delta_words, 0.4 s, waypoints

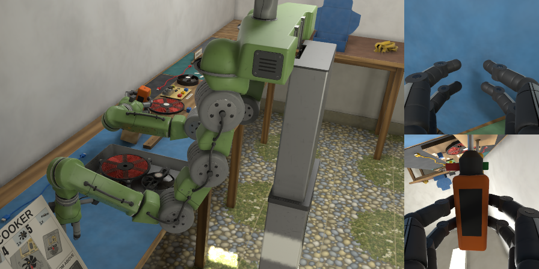R -206 742 1712, 27 11 96, -92 -26 29, 35, tips 18 -24 145, 18 26 146, -18 27 146, -18 -24 145. L -341 879 1051, -12 96 26, 33 29 -90, 30, tips 19 23 147, 18 -23 147, -18 -23 146, -18 23 147. Base. Camera 925, 3 46 89, 100 -6 0

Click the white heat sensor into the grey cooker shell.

R left 26 up 1 away 6 tipnear 2 tipright 8 close 15t500539478i500446462m500445462r500551467 L right 0 tipaway 0 close 1t500499500i500500500m500500500r500499500 B500500500
